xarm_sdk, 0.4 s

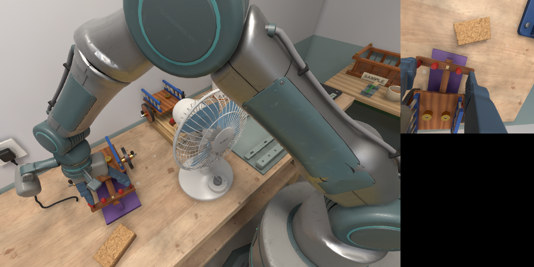R 566 313 135, 4 15 -99, 28 95 16, 90. Base. Camera 131 303 658, 49 -52 -70, -75 -66 -4
arm.set_servo_cartesian([565.5, 312.9, 135.1, 170.9, 0.0, 163.6])
arm.set_gripper_position(849)
base.move(0.0, 0.0, 0.0)

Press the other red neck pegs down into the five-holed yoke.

arm.set_servo_cartesian([565.6, 313.7, 119.5, 170.8, -0.2, 163.8])
base.move(0.0, 0.1, 0.0)
